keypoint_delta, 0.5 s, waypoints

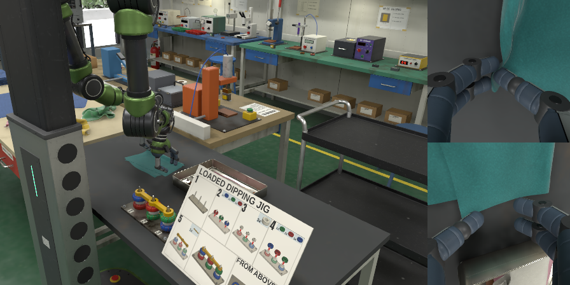R -176 773 1488, 27 91 30, 60 -40 69, 31, tips 0 -25 145, 12 23 147, -12 23 147. L -292 785 1697, 10 99 12, -61 16 -78, 0, tips 0 4 144, 12 -8 147, -12 -13 145. Base. Camera 814, 1 41 91, 100 -2 0

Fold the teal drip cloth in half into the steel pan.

R497509501t500500500i500499500m500500500 L500500500t500496498i500507497m500501499 B500500500
